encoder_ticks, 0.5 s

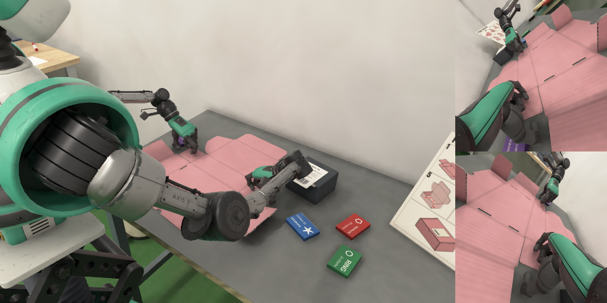R joints 41 19 -25 52 71 -76 -82, 544 -164 785, 0 7 -100, 15 99 7, 30, tips 16 16 107, 16 78 107, 6 43 74, -10 40 66, -21 39 60. L joints 51 29 -52 46 99 -68 -88, 548 188 784, 0 -10 -99, -13 99 -10, 30, tips 15 -16 107, 16 -79 108, 6 -44 74, -10 -40 66, -22 -39 59. Torso joints 315. Base. Camera -119 -643 1510, 61 56 -56, 68 -73 0
2518,2268,1761,2640,2859,1184,1110,30,16,16,107,16,78,107,6,43,74,-10,40,66,-21,39,60,2631,2376,1455,2572,3176,1278,1051,30,15,-16,107,16,-79,108,6,-44,74,-10,-40,66,-22,-39,59,315,0,0,2048

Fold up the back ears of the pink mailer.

2523,2250,1754,2615,2852,1201,1102,30,16,16,107,16,79,108,6,43,74,-10,40,65,-21,39,59,2640,2362,1423,2552,3196,1298,1043,30,15,-16,106,16,-79,108,6,-43,74,-10,-40,65,-21,-39,59,314,0,0,2048
